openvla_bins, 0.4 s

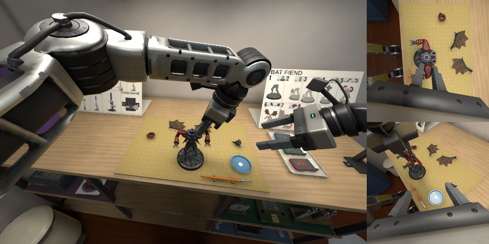R 233 36 350, -59 29 75, 55 -54 64, 85. L 60 20 395, -34 61 71, 38 -60 70, 20. Base. Head 0 40. Camera 452, 0 -76 -64

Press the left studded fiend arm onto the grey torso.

128 128 128 128 128 128 197 128 130 130 128 129 129 0 128 128 128 128 128
